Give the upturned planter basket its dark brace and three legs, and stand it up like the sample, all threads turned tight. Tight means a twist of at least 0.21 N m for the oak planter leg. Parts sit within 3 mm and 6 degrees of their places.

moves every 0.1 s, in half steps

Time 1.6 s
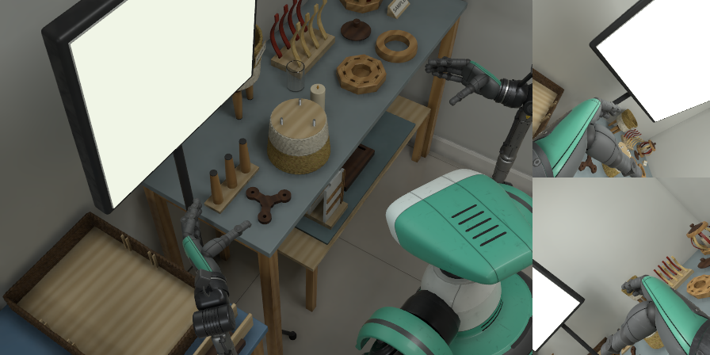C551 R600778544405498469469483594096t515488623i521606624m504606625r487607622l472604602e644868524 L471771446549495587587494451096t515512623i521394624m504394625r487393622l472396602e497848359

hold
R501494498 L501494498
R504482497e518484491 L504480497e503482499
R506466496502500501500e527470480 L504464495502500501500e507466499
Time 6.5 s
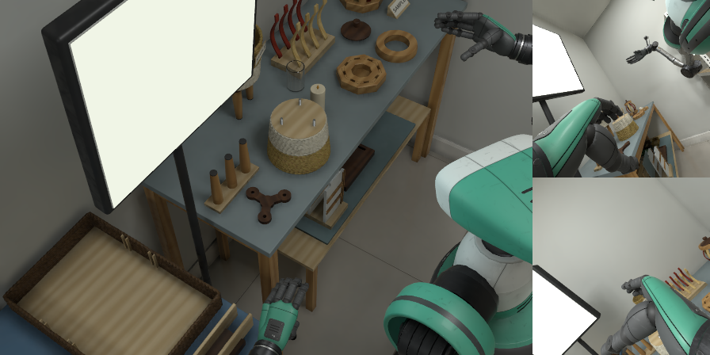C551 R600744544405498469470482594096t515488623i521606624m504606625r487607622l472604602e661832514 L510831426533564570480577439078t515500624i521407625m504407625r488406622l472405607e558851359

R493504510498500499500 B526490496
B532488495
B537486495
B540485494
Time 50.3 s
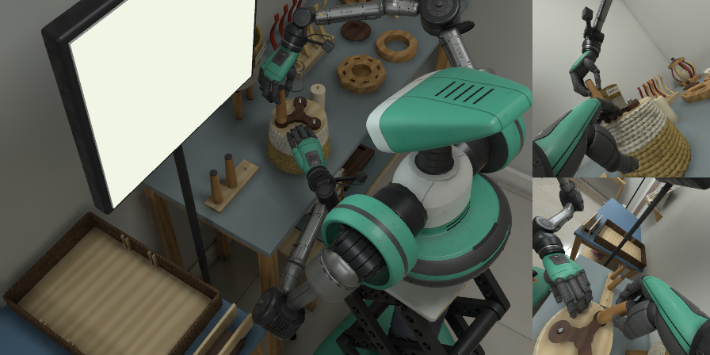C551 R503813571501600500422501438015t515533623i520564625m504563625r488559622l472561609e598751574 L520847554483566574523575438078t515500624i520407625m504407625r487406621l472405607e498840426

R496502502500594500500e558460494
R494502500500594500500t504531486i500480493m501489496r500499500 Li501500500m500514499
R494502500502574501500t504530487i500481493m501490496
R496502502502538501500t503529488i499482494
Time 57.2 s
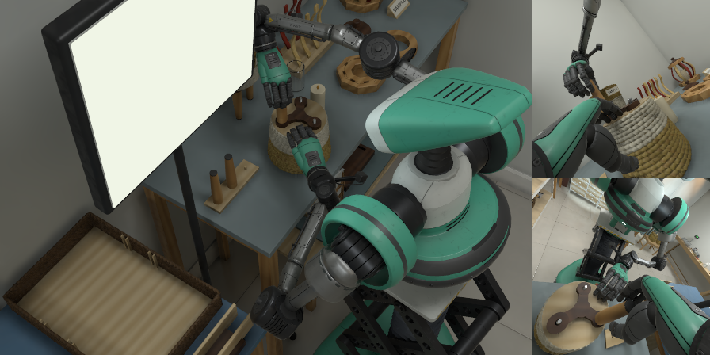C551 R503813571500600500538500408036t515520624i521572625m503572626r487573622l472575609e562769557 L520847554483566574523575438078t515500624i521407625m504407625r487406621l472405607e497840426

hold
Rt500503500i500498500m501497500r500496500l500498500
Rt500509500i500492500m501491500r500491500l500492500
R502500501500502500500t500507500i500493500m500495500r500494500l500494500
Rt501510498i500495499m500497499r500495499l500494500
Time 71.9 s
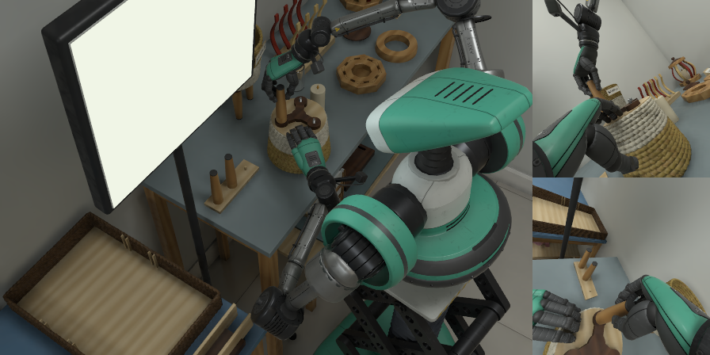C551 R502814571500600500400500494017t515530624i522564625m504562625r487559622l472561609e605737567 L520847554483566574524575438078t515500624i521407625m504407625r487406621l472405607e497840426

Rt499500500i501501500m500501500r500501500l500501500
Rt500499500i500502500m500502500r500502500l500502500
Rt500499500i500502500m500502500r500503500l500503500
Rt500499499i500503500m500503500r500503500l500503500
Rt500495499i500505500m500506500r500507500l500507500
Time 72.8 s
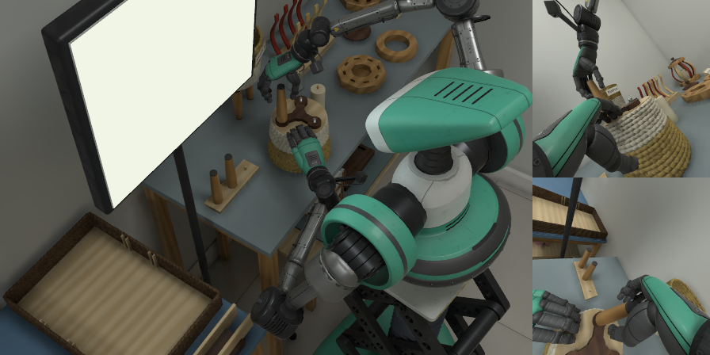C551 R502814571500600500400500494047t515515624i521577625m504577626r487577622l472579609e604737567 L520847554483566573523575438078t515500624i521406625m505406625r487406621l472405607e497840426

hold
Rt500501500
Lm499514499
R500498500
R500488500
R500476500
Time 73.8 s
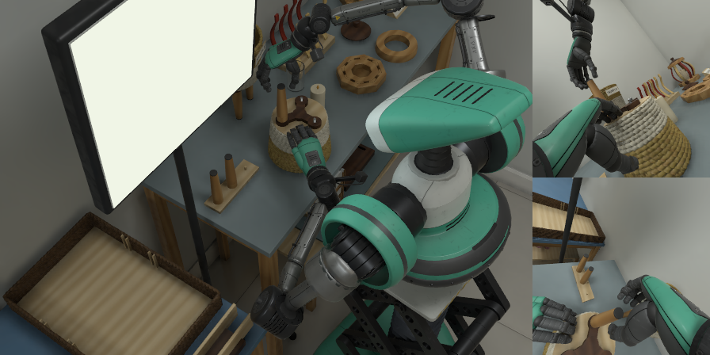C551 R502804572500600500400500494047t515516624i521578625m504578626r487578622l472581609e607734565 L520847554483566573523575438078t515500624i520406626m504406625r487406621l472405607e497840426

R502464501495496512500 Li501502500
R502474501492490525500
R506482502486486541500 Lm499515498
R509482502483488557500
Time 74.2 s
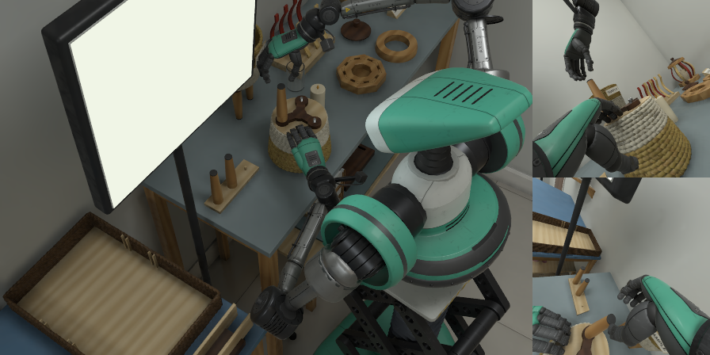C551 R502796571483598493402482488047t515516624i521578625m504578626r487578622l472581609e616740571 L520847554483566574523575438078t515500624i521407625m504406625r487406621l472405607e497840426

R510482503485498564500
R510484503490506562500
R507484501499514551500
R503486497506520539500
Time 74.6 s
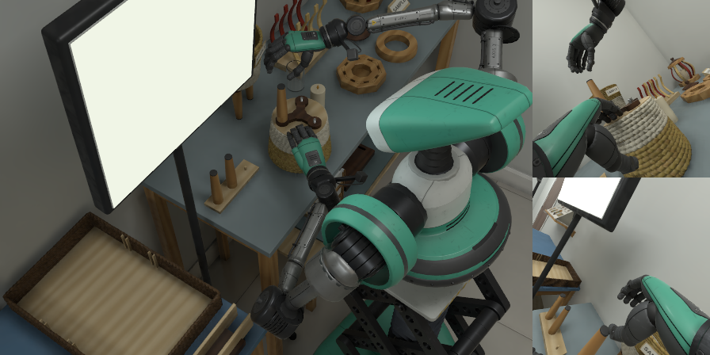C551 R503791572442581489419441493047t515516624i521578625m504578626r487578622l472581609e633757578 L520847554483566574523575438078t515500624i521407625m504407625r487406621l472405607e497840426

R499486492515522526500 Lm500514499
R499488492522522514500e493420465
R498490496530522499500e486424464 Li500501500
R498496499533520489500e482442472
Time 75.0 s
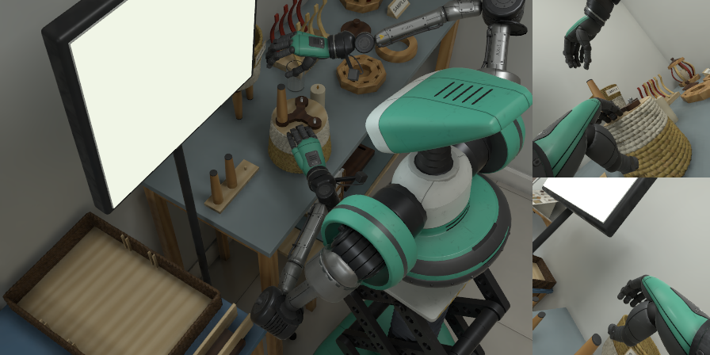C551 R502788571433573512426433495047t515516624i521578625m504578626r487578622l472581609e633745572 L520847554483566574523575438077t515500624i521407625m504407625r487406621l472405607e497840426

R498498499538514477500e476444469 Lm500514500
R497500497538508467500e467436459
R495504496538502461500e461436454 Lm500513500
R494504498532498459500e459442452
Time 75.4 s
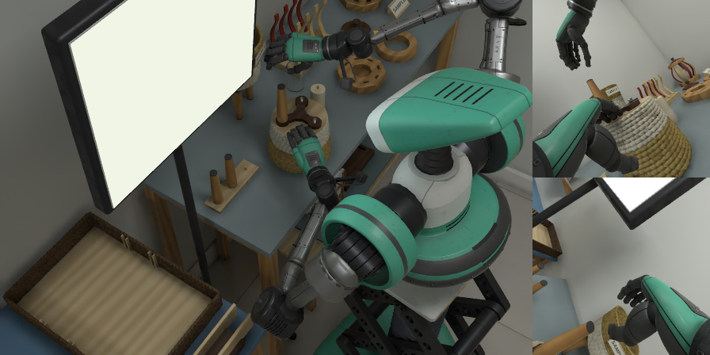C551 R503788571447578535415449485047t515516624i521578625m504578626r487578622l472581609e627733564 L520847554483566574523575438078t515500624i521407625m504407625r487406621l472405607e497840426

R494504498526496459500e458448454
R497506497520492464500e461460462 Li499501500
R497506500513488466500e468474473
R496506499509486468500e474500499
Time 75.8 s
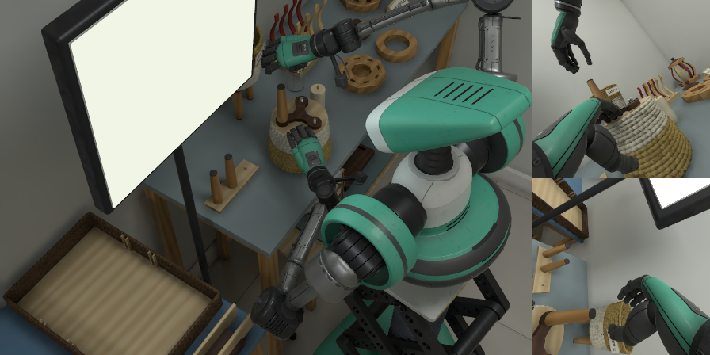C551 R503789572470582548405481473047t515516624i521578625m504578626r487578622l472581609e618724556 L520847554483566574523575438078t515500624i521407625m504407625r487406621l472405607e497840426

R494508498507484467500e477528530
R494512500501476459500e471562565
R496516502496466449500e454586576
R498518506481454448500e439588563
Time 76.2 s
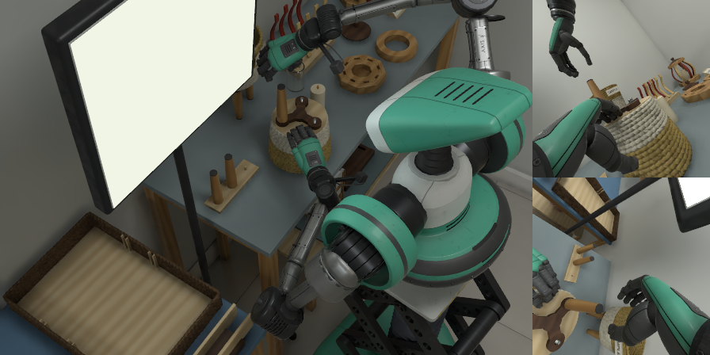C551 R502792571488588546410511457047t515516624i521578625m504578626r487578622l472581609e611735567 L520847554483566574523575438078t515500624i521407625m504407625r487406621l472405607e497840426

R498520509465444452500e424578540
R498518506455440467500
R498518506449444480500 Li501500500
R499514507457456489500
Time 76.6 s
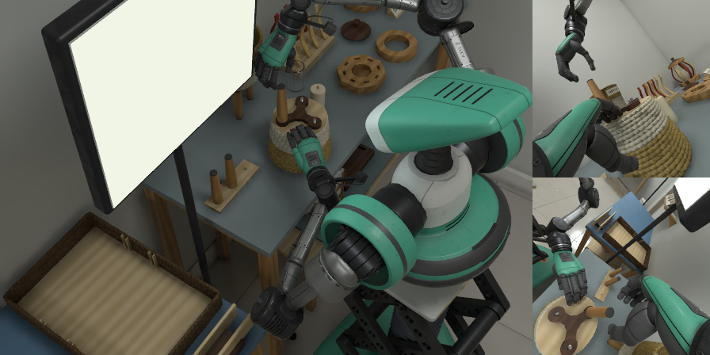C551 R502796571500598520436515424047t515516624i521578625m504578626r487578622l472581609e596752574 L520847554483566574523575438078t515500624i521407625m504407625r487406621l472405607e497840426

R498510506470470498500e459550505 Lm499513499
R499506504484486500500e482532503
R502502501494496500500
R500500500 Li500501501
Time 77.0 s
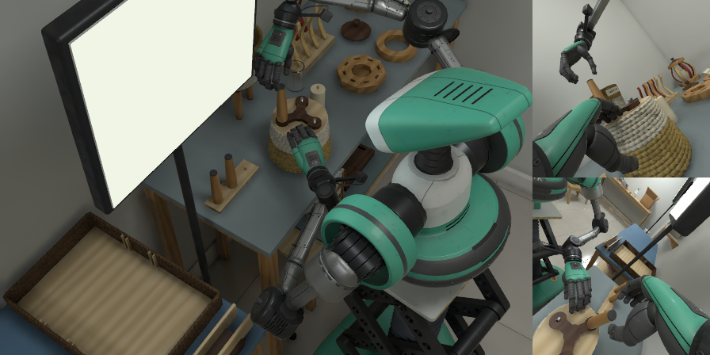C551 R502798572500600499452499412047t515516624i521578625m504578626r487578622l472581609e590760575 L520847554483566574523575438078t515500624i521406625m504407625r487406621l472405607e497840426

Lm500513500
hold
hold
Li499501500
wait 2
Lm500514499
Li500502499
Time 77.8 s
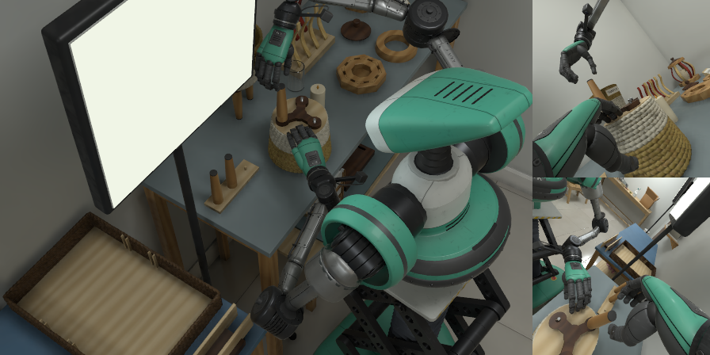C551 R502798571500600500452500412047t515516624i521578625m504578626r487578622l472581609e591759575 L520847554483566574523575438078t515500624i521406626m504406625r487406621l472405607e497840426

R499504502500496500500t500504500i500496500m500496500r500497500l500497500
R500514506500486500500t500508499m500497499l500496500e487518500
R502524507501478498500t500501500i500499500m500498500r500498500l501500500e477528499
R500534506498472499500t500505500i500497500m500498500r500499500l500499500
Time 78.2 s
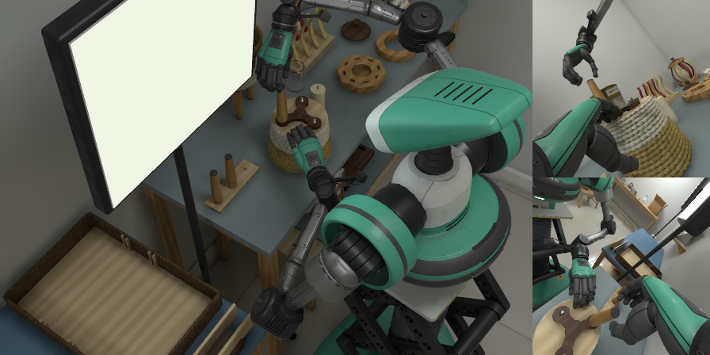C551 R503801572500600500463500407039t515520624i521575625m504575625r487576622l473578610e588763575 L520847554483566574523575438078t515500624i521407625m504407625r487406621l472405607e497840426

R500540503498468499500t500499501i500499500m500499500 Li500501501
R499544502500468500500 Lm501513499
R500542500500468500500t500498500i500501500
R500538500500470500500
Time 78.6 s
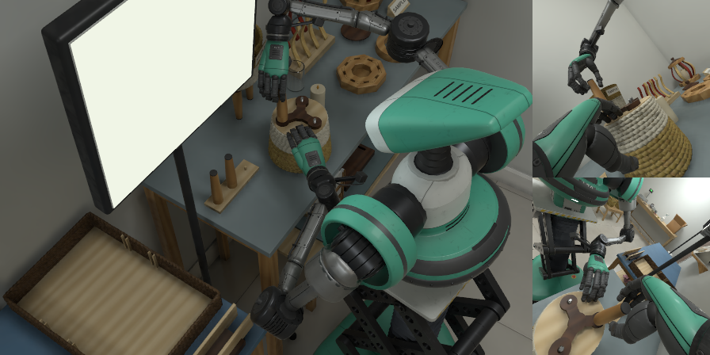C551 R503811573500600499486499401038t515520624i521574625m504574625r487575622l472577609e581768572 L520847554483566574523575438078t515500624i521407625m505406625r487406621l472405607e497840426

R499530502500478500500
R499516502500490500500
R498504499 Lm499513499
hold
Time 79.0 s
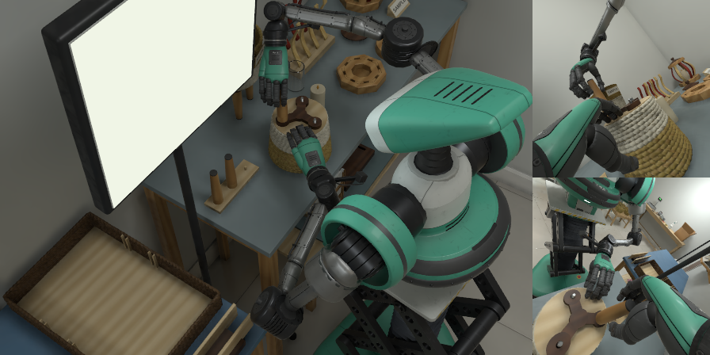C551 R503814572500600499494499400039t515520624i521574625m504574625r487575622l472577609e578771571 L520847554483566574523575438078t515500624i521407626m504407625r487406621l472405607e497840426

hold
R500500500500498500500t500502500i500499500r500498500l500498500
R500500497500494500500t501508499i500496500m500498500
R500500497500482500500t500503500i500498500m500499500
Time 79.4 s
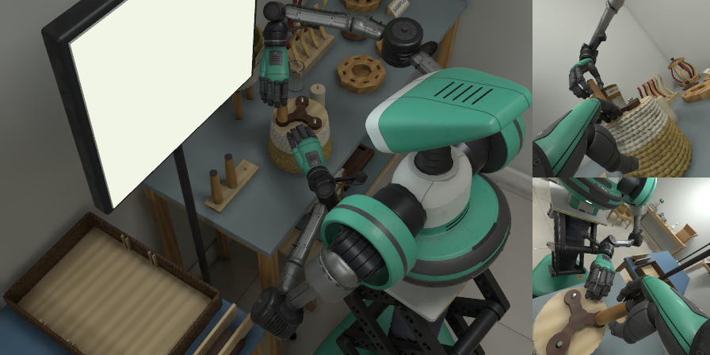C551 R503814572500600499496499400036t515522624i521573625m504573625r487574622l472576609e577771571 L520847554483566574523575438078t515500624i521407626m504407625r487406621l472405607e497840426

R500500500500470500500t500499500
R499500502500464500500i500501500
R497500500500464500500
R497500500501466498500e455496457
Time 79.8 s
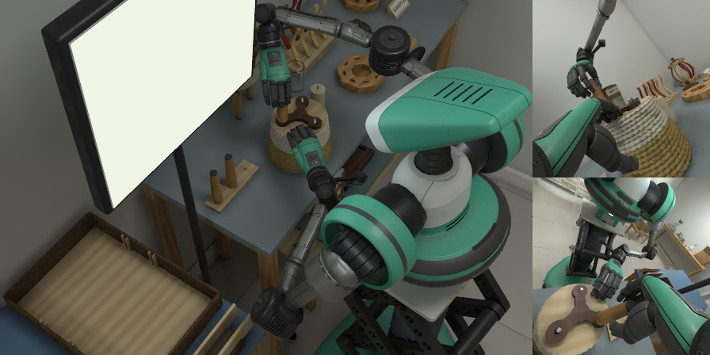C551 R503814572500600499523499403036t515521624i521572625m504573625r487573622l472575609e569772565 L520847554483566574523575438078t515500624i521407626m504407625r487406621l472405607e497840426

R499500502501468498500e458486454
R499498502500480500500 Lm500512500
hold
hold
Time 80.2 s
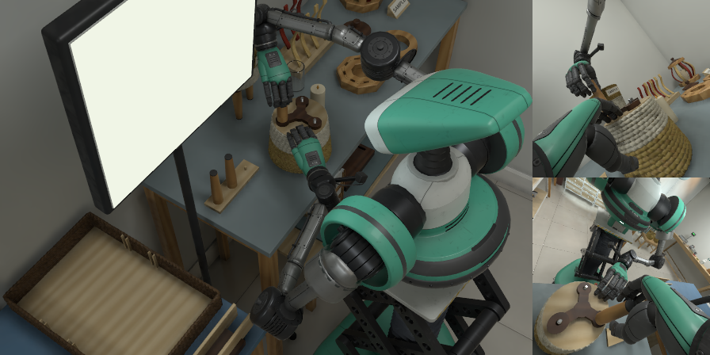C551 R503814572500600499535499406036t515521624i521572625m504573625r487573622l472575609e563770558 L520847554483566574523575438078t515500624i521407626m504407625r487406621l472405607e497841426

Lm499513500
hold
Rt500502500i500498500m500498500r500497500l501498500 Li501501500
Rt500507500i500492500m500492500r500491500l501493500
Rt500511500i500489500m500488500r500489500l500489500
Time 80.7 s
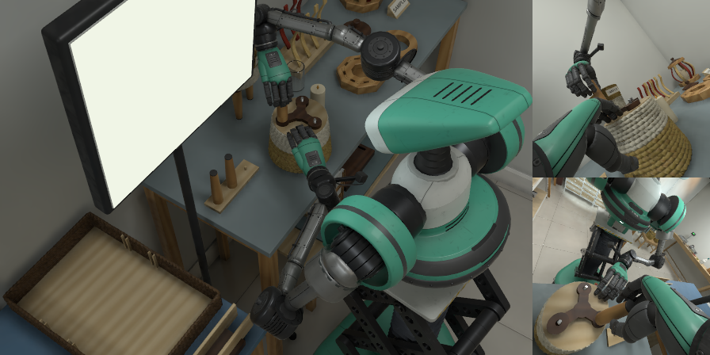C551 R503814572500600499535499406031t515524624i521570625m504570625r487570622l473573610e563770558 L520847554483566574523575438078t515500624i521407625m504406625r487406621l472405607e497841426

R500500500500502500500t500507499i500496499m500499500r500495500l500494500
Rt500499500i500499500m500499500r500498499l500499500
R499500502500502500500t500501500i500498500m500499500r500497500l500496500
R499500502500504500500t502516496i499490498m500493499r500494500l500493500 Li499501499
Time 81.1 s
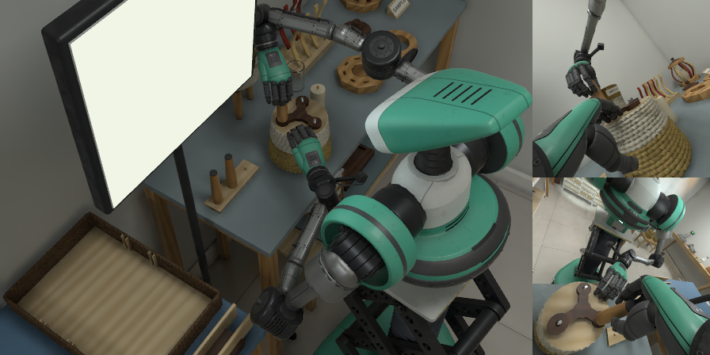C551 R503814572500600500534499406022t515528624i521565626m504565625r487563622l472566610e564770559 L520847554483566574523575438078t515500624i522407625m504407625r487406621l472405607e497841426

R500500500500516500500t503530489i499483494m501490497 Lm500513499
R500500500500532500500t503530487i499483493 Li499501500
R500500500500562500500t504530487i499482493m501491496r500498500l500498500
R500502500501590498500t504530487i499481493
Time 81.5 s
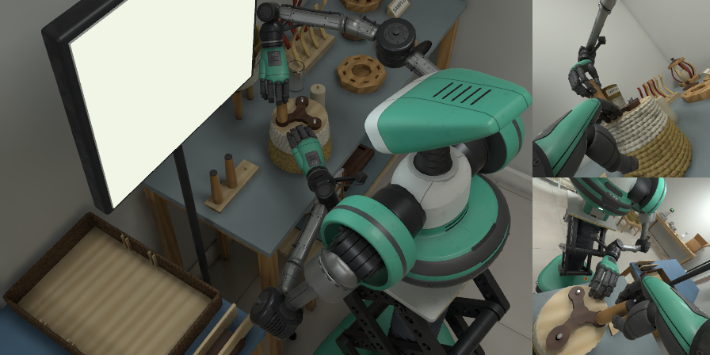C551 R503814572501600500499500400016t515532623i521563625m504562625r487557622l472559610e573768567 L520847554483565574523575438077t515500624i521407625m504407625r487406621l472405607e497841426

R500500500500606500500t505532485i499479492m500489495e618490571
R500500500502610501500t505531486i499480493m500490496
R498500499502610501500t504528488i499481493e612472535
R497500497500608500500t504525490i499483494m501491497 Lm500512499
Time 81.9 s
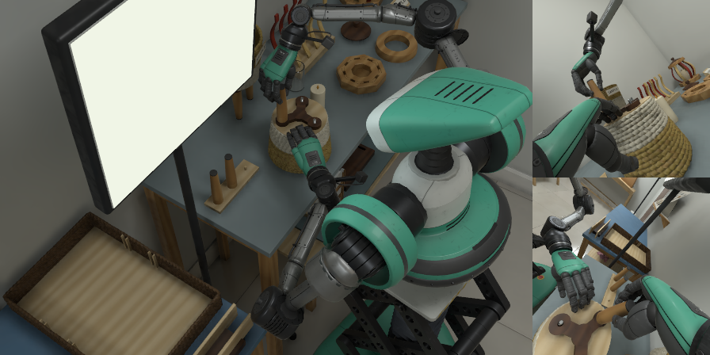C551 R503814572501600500426501432015t514532624i522563625m504562625r487557622l472559610e598764578 L520847554483566574523575438077t515500624i521407625m504407625r487406621l472405607e497840426

R496502499500604500500t504523491i499485495m501492497e571448500
R497502500500598500500t503520493i499487496m500493498
R497502500500592500500t503518494i499488496m500494498e523420470 Li501500501m501512500
R496502499501588498500t503517495
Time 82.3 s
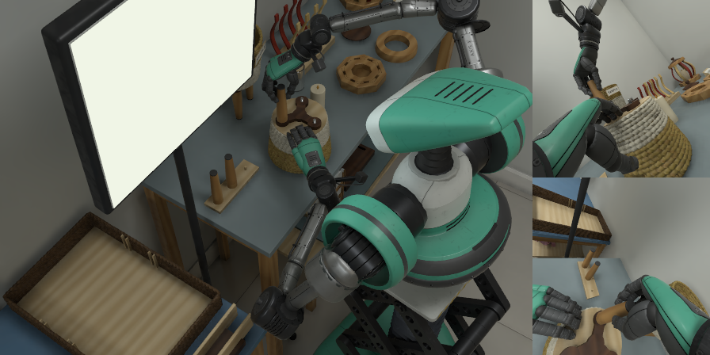C551 R502813572500600499400500497016t514531624i522562625m504562625r487557622l472559610e609750576 L520847554483566574523575438078t515500624i521406626m504407625r487406621l472405607e497840426

R496502499501586498500t503515495i498490497m501495498
R496502502501586498500t504516495e455400417
R497502503501588498500t505517495e445418414
R497502503503592497500t505521493i499488496m500494498e444460442
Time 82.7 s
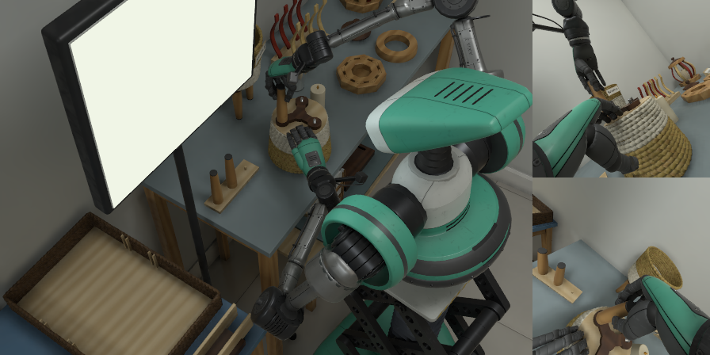C551 R502814571500600499418501558016t514531624i521562625m504562625r487557622l472559610e601730560 L520847554483566574523575438078t515500624i522406626m504406625r487406621l472405607e497840426

R495502503503602497500t505522493i499487496e442502479
R495502503504608498500e432530500 Li500502500
R495502503503610500500e427552512
R496502502501586498500e439554514 Li499502499
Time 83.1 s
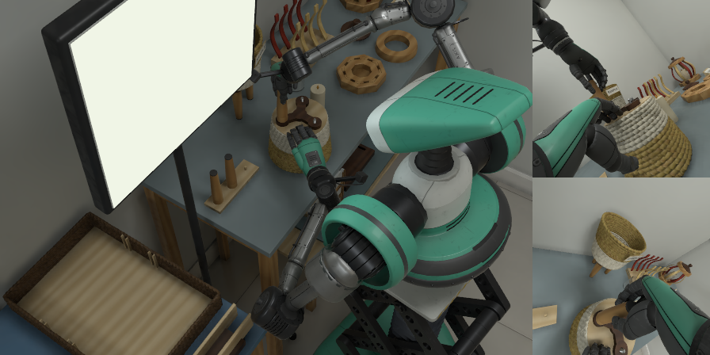C551 R502814572499600500482500598016t514531624i521562625m503561625r487557622l472559610e588735559 L520847554483566573523575438078t515500624i522406626m504406625r487406621l472405607e497840426

R496502502500542497500t505520493i499489496
Rt505518494m501495498
Rt505517495i499490497
hold
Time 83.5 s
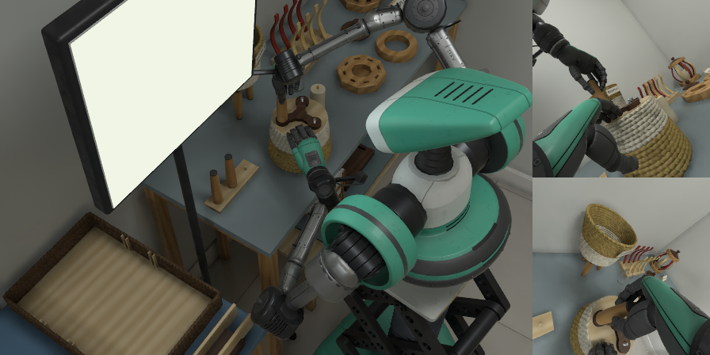C551 R502814572500600500492500600016t514530624i521562625m504562625r487557622l472559610e584739560 L520847554483566573523575438078t515500624i521407625m504406625r487406621l472405607e497840426

Rt502509498i500495499m500498499
R496502499498498499500t499500500i500499500m499500500 Lm500513499
R496502499498488499500t500499500i500501500m500501500r500501500l500501500 Li500502501
R497502500500474500500t500499500i500502500m500502500r500502500l500502500
R499502502500452500500t501498500i500502500m500502500r500503500l500503500 Lm500513499
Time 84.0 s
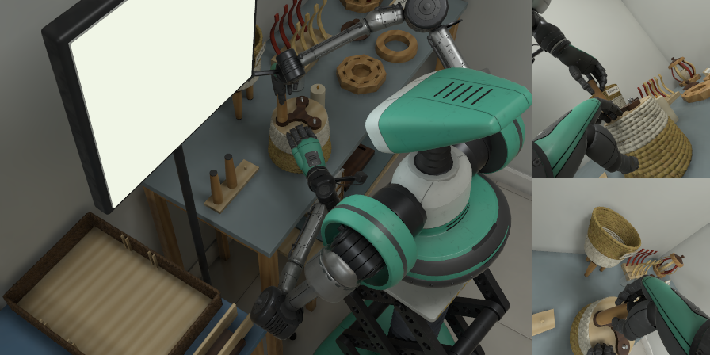C551 R501814572500600500482500598020t514528624i521564626m503563626r487558622l472559610e587739561 L520847554483566573523575438078t515500624i521407625m504406625r487406621l472405607e497840426

R500502500498422499500t500498500i500503500m500503500r500504500l500504500
R501500498497404500500t501492500i500508500m500508500r500509500l500511500e579516546
R503500500497398500500r500509500l501510500
R501498498499400502500t501496500m501506500r500510500l501509500 Li500501500
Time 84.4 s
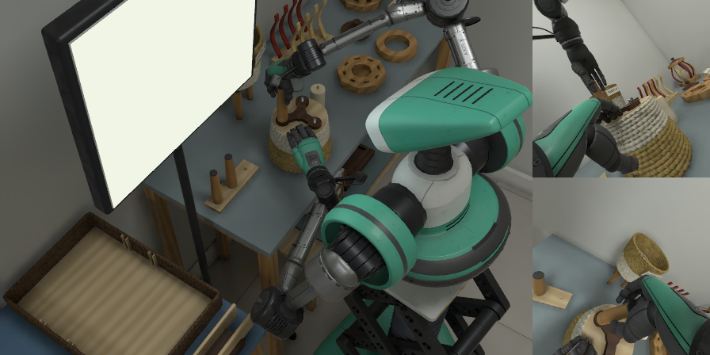C551 R501814572501600500433501574031t514523625i521569626m503569626r487564622l472567610e601743570 L520847554483566573523575438078t515500624i521407625m504407625r487406621l472405607e497840426

R500500500499404502500m501502500r500507500l500506500
R499500502499408502500e539572541
R499500502499412502500e522590539
R500500503497412500500e504606535
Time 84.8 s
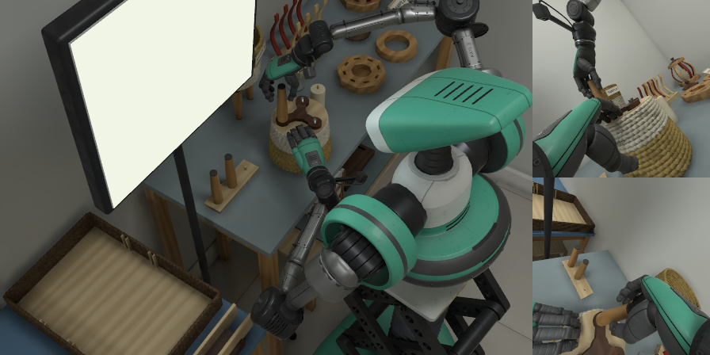C551 R502814572501600501401501512036t515521624i521572626m504573626r487573622l472575610e610758579 L520847554483566574523575438078t515500624i521407625m504406625r487406621l472405607e497840426

R502502504497408500500
R502504504497402500500 Lm500513500
R502500501497396500500
R500500500499396502500
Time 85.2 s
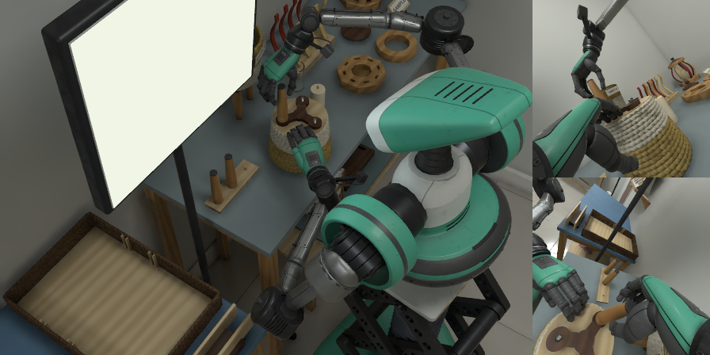C551 R502814572501600500416501445036t515521624i521572626m504573626r487573622l472575610e601773581 L520847554483566573523575438078t515500624i521407625m504407625r487406621l472405607e497840426

R499500502499396502500
R499502502500396500500e390504457
R500502500500396500500 Lm499514499
R499498502500398500500 Li500501501
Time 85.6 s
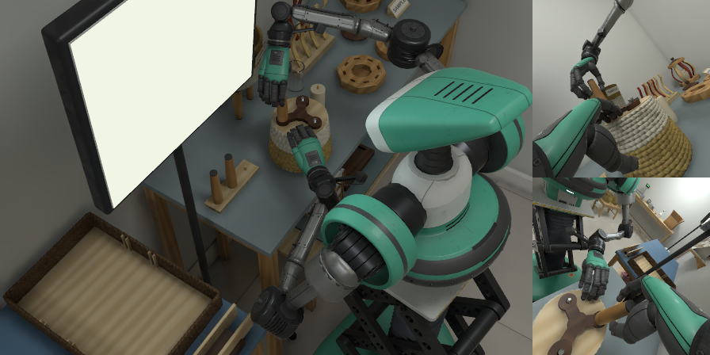C551 R503814573499600500479499402036t515521624i521572626m504573626r487573622l472575610e580775573 L520847554483566573523575438078t515500624i521407625m504406625r487406621l472405607e497840426

R498498499501420498500
R498500496503450497500e435476440
R502498501504474498500
Li500502500
